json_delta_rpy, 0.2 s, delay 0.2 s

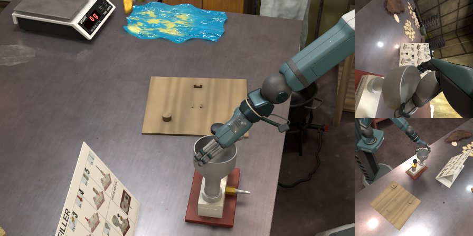R 635 -52 244, 24 -39 -89, 90 42 6, 96, tips 17 -15 121, 21 111 121, 4 109 125. Base. Camera 1096 990 1334, -24 -72 -65, -94 33 -1

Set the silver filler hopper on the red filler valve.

{"arm": {"rotation": {"roll": -0.2, "pitch": 0.0, "yaw": 0.0}, "grip": 0.98}}
